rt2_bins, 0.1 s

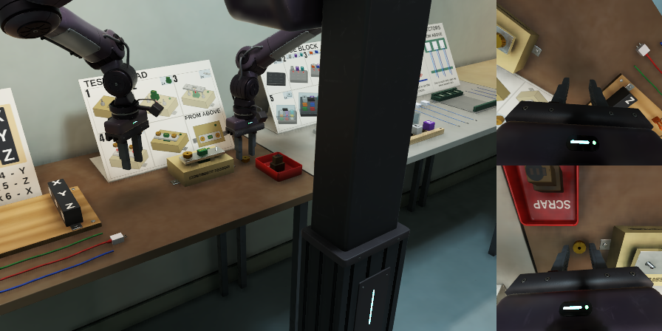R 482 -145 29, 0 1 -100, -9 100 1, 38. L 443 217 117, 0 -1 -100, -55 84 -1, 38. Base. Camera -576 530 602, 75 -49 -44, -55 -84 -1

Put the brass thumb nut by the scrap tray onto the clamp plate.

0 129 128 124 127 127 128 168 128 128 128 128 128 128 166 128 128 128
